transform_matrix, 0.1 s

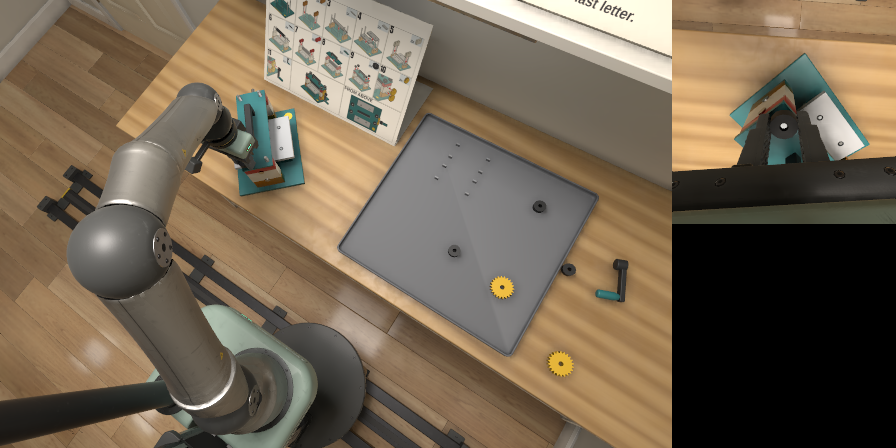R 431 287 141, 0 0 -100, -14 99 0, 26. Base. Camera 267 -207 958, 17 27 -95, 54 -83 -14
matrix: -0.990 -0.138 0.000 0.431 -0.138 0.990 0.002 0.287 0.000 0.002 -1.000 0.141; gripper: 0.026
base: 0.000 0.000 0.000

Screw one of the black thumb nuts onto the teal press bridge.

matrix: -0.942 0.336 0.001 0.431 0.336 0.942 -0.003 0.287 -0.002 -0.002 -1.000 0.140; gripper: 0.013
